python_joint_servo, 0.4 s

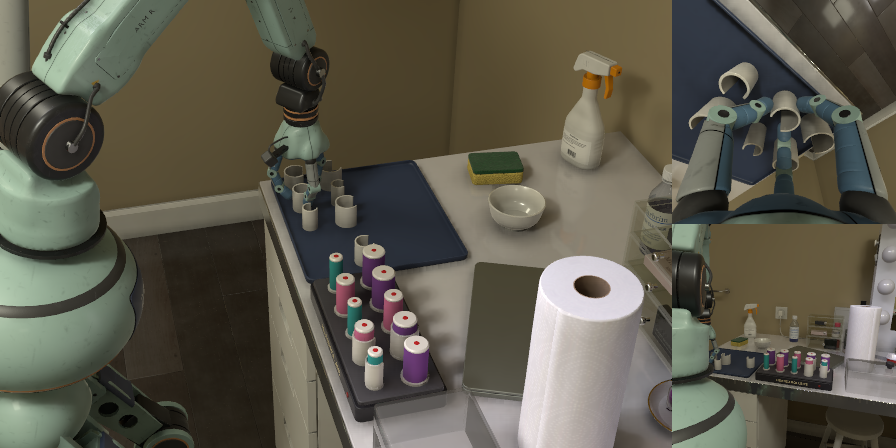R joints -30 38 113 -11 23 -63, 367 226 38, 0 0 -100, -21 98 0, 31, tips 0 -23 147, 21 13 147, -20 12 148. Torso joints 271. Base. Camera 88 -1325 1101, 17 79 -58, 98 -22 0
arm.servo_j([-0.515, 0.657, 1.975, -0.186, 0.398, -1.098])
arm.gripper.move(0.031)
arm.move_thumb(0.000, -0.023, 0.147)
arm.move_index(0.021, 0.013, 0.147)
arm.move_middle(-0.020, 0.012, 0.148)
torso.move(0.271)
base.move(0.000, 0.000, 0.000)

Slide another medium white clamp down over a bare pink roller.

arm.gripper.move(0.014)
arm.move_thumb(0.000, -0.014, 0.143)
arm.move_index(0.011, 0.006, 0.142)
arm.move_middle(-0.009, 0.005, 0.141)
